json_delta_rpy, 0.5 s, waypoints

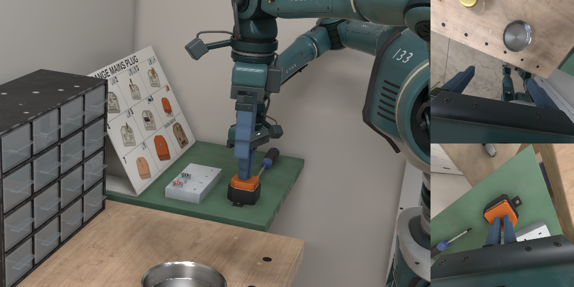R 388 -283 63, 1 -1 -100, 50 87 0, 8. L 364 262 341, 0 0 -100, 0 -100 0, 110. Base. Camera 304 1292 694, 9 -94 -34, -99 -13 7

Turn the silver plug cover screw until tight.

{"right": {"position": {"x": 0.2, "y": -1.0, "z": -1.0}, "rotation": {"roll": 0.5, "pitch": 0.1, "yaw": -61.2}, "grip": 0.00}, "left": {"position": {"x": 0.3, "y": -0.4, "z": 0.0}}, "base": {"forward": -0.2, "left": -0.1, "turn_left": 0.0}}
